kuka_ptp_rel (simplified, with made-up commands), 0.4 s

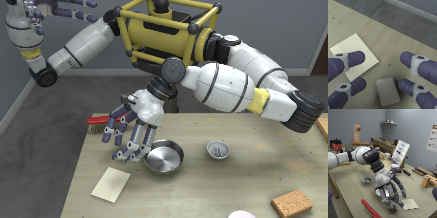R joints 64 22 -3 117 -79 81 -98, 556 -120 1344, 13 99 -7, 98 -12 13, 202, tips 29 -117 235, 29 116 235, -29 116 235, -29 -116 235. L joints 92 52 -71 121 -106 74 -49, 745 213 996, 58 -33 -74, -49 -87 0, 64, tips 29 45 235, 29 -45 235, -29 -45 235, -29 45 235. Torso joints 469. Camera 1205 670 1706, -66 -38 -65, -50 87 0

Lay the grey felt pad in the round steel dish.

R: PTP_REL {A1 0.05, A2 -0.03, A3 -0.08, A4 0.00, A5 -0.06, A6 -0.01, A7 0.04}
L: PTP_REL {A1 0.14, A2 -1.41, A3 -0.71, A4 -0.32, A5 1.03, A6 2.05, A7 0.52}
L: GRIP(56.7)
L: SET_thumb({thumb_x 0.0, thumb_y -2.7, thumb_z -0.2})
L: SET_index({index_x 0.0, index_y 2.2, index_z 0.0})
L: SET_middle({middle_x 0.0, middle_y 3.3, middle_z -0.1})
L: SET_ring({ring_x 0.0, ring_y -3.8, ring_z -0.1})
